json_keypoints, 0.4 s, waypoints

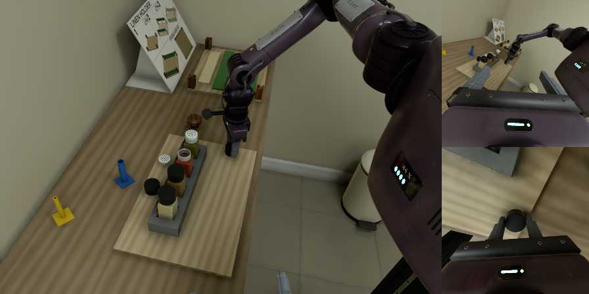R 261 -529 32, 0 0 -100, 7 -100 0, 44. L 396 67 370, -18 -97 -16, -89 9 44, 110. Camera 473 238 805, -16 -70 -70, -99 16 7
{"right": {"points": [261.2, -529.5, 152.2, 258.9, -497.6, 32.3, 263.2, -561.2, 32.2]}, "left": {"points": [416.8, 183.6, 389.5, 337.5, 72.9, 398.3, 453.8, 61.4, 341.4]}}

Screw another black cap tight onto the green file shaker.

{"right": {"points": [261.5, -528.8, 161.7, 258.9, -499.7, 41.7, 264.9, -558.0, 41.8]}, "left": {"points": [416.8, 183.7, 389.4, 337.5, 73.0, 398.1, 453.9, 61.4, 341.4]}}
